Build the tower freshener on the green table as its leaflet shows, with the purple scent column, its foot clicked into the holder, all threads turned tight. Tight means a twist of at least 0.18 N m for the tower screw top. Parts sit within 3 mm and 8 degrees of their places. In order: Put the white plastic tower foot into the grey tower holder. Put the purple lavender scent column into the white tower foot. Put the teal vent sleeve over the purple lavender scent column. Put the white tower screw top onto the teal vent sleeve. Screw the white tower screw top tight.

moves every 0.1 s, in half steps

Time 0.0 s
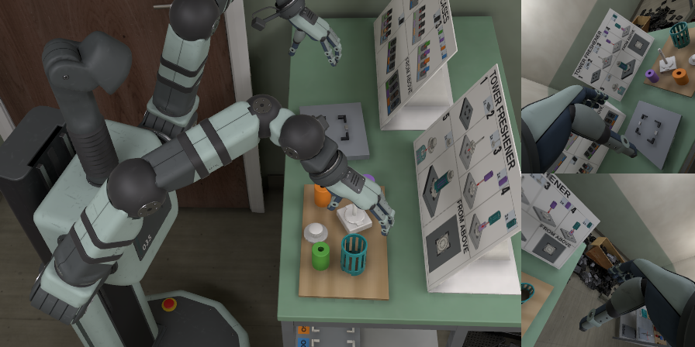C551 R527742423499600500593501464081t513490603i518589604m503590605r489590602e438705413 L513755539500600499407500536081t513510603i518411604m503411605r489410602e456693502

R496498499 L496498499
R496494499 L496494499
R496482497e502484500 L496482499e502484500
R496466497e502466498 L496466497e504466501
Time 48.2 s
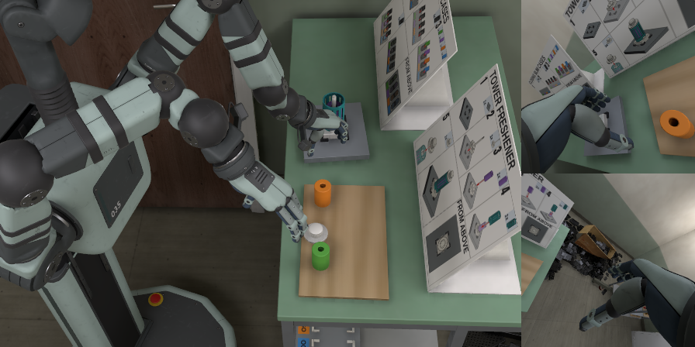C551 R491719408500600499587500450081t513490603i518589604m503590605r489590602e406672396 L517794505500600500410500456071t513502604i518420605m503419605r489419602e468684506

L475530397500522500500
L478530396500524500500
L477530398500524500500
L477530402498522500500
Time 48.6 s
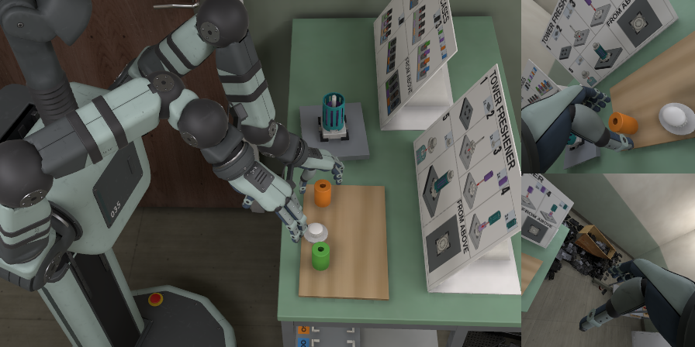C551 R491719407500600499587500450081t513490603i518589604m503590605r489590602e406672396 L512801482500600500404500472071t513502604i518420605m503419605r489419602e470688488

L481532413498522500500
L483534431500520500500
L489532461500514500500
L495528485500508500500
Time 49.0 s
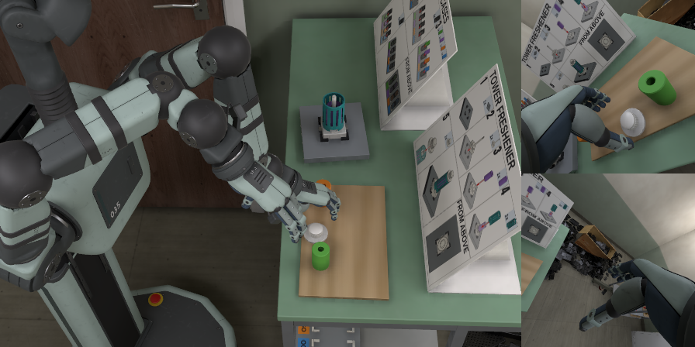C551 R491719407500600499587500450081t513490603i518589604m503590605r489590602e406672396 L509809467500600500401500486071t513502604i518420605m503419605r489419602e471695477

L498516498
hold
hold
L498498502
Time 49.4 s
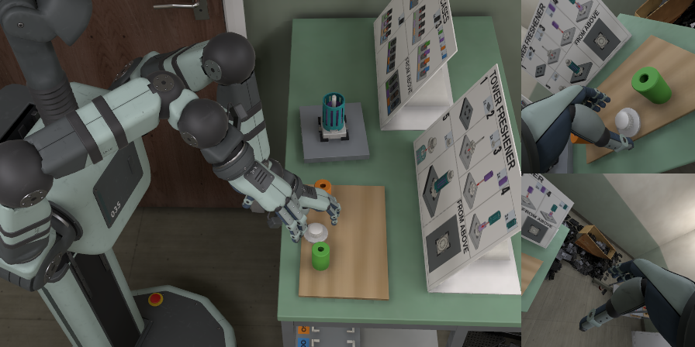C551 R491719407500600499587500450081t513490603i518589604m503590605r489590602e406672396 L509811467500600500401500487071t513502604i518420605m503419605r489419602e472697476

Lt500498500i500502500m501502500r500503500
L500506500t500495500i500506500m501505500r500506500
L500512500t500491500i500509500m500508500r500509500
L500522500t500489500i500511500m500510500r500506500
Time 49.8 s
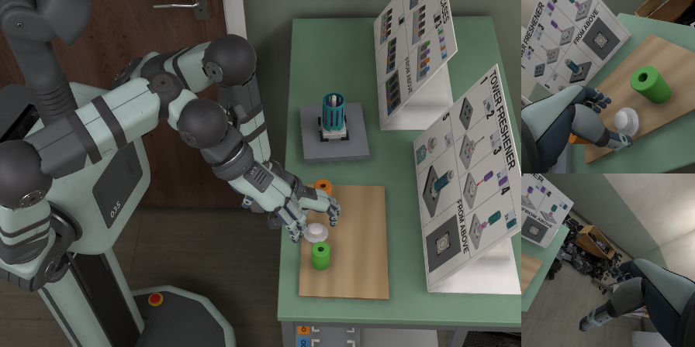C551 R491719407500600499587500450081t513490603i518589604m503590605r489590602e406672396 L509812467500600500401500487061t513498605i518425605m504423605r489424602e473698476

L500528500t500495500i500505500m500505500r500506500
L498524500t500496500i500504500m500505500r500505500
L498516500m500501500
Lt500489499i499507499m500503499
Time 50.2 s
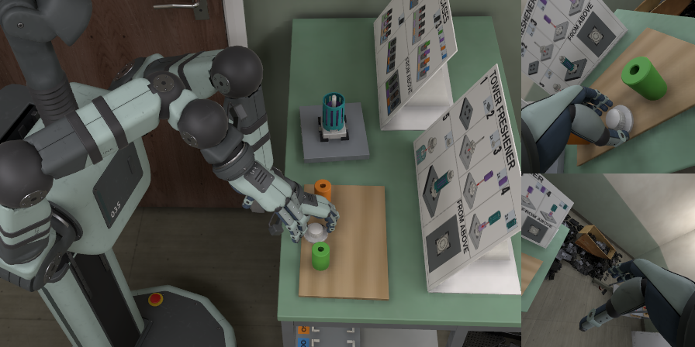C551 R491719407500600499587500450081t513490603i518589604m503590605r489590602e406672396 L509818466500600500401500487048t513491605i518431605m503430605r489431602e475703473

Lt500499500i500501500m500502500
Lt500495500i500503500m500503500
Lt500503500i500497500m500501500
Lt500499500i500502500m500501500r500502500
L498500500t500496500i500505500m500504500r500505500
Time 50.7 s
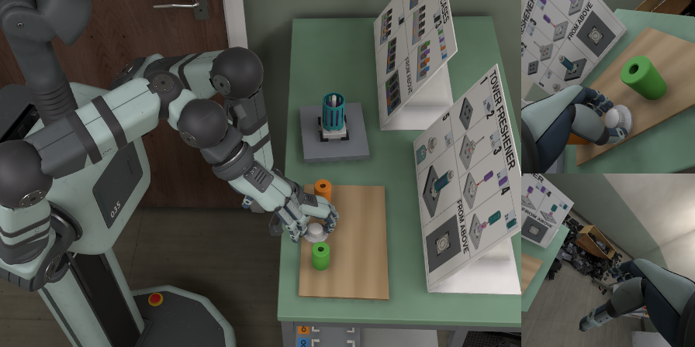C551 R491719407500600499587500450081t513490603i518589604m503590605r489590602e406672396 L509818466500600500401500487042t513487604i518434605m503433605r489432602e476703473

L498502500i500505500m500505500
Li500504500m500505500r500505500
Lt500496500i500504500m500505500r500505500
Lt500496500i500504500m500505500r500505500
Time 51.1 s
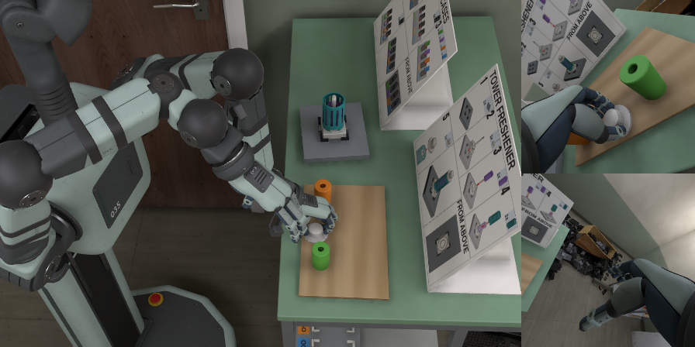C551 R491719407500600499587500450081t513490603i518589604m503590605r489590602e406672396 L509818466500600500401500487032t513483604i518439605m503438605r489438602e476703473

Lt500496500i500504500m500505500r500505500
Lt500496500i500504500m500505500r500505500
Lt500501500i500504500m499500500r500505500
Lt500496499i500501500m500501500r500504500
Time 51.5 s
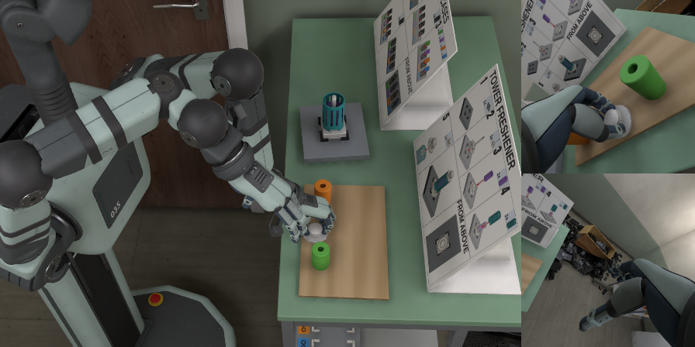C551 R491719407500600499587500450081t513490603i518589604m503590605r489590602e406672396 L509818466500600500401500487026t513481605i518443605m503442606r489443602e476703473

Lt500490498i500503499m500502499
Lt501487497i500504499
L498496502t500491498i500503499
L498488502t500492498i500505499m500504499r500502500
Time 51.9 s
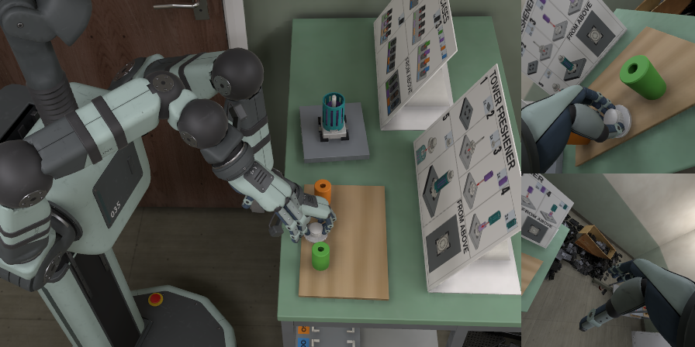C551 R491719407500600499587500450081t513490603i518589604m503590605r489590602e406672396 L509818466500600500401500487024t513478604i518443605m503441605r489446602e476703473

L498476502500496500500m500505499
L498458500500484500500
L498446502500474500500
L497438506500468500500e473460513
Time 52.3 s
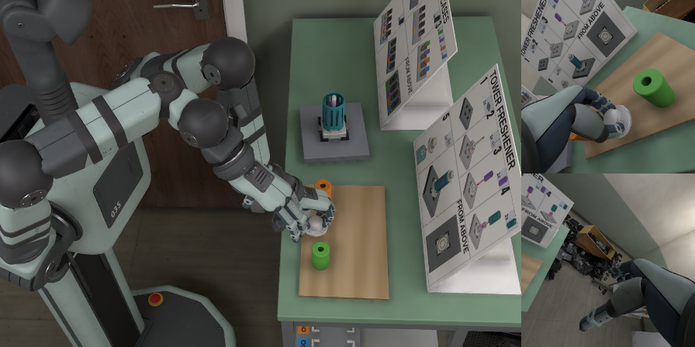C551 R491719407500600499587500450081t513490603i518589604m503590605r489590602e406672396 L510810467500600500403500477024t513479604i518443605m503442606r489448602e471697474

L500434510500464500500
L504444523500462500500
L505458536500462500500
L507470546500462500500
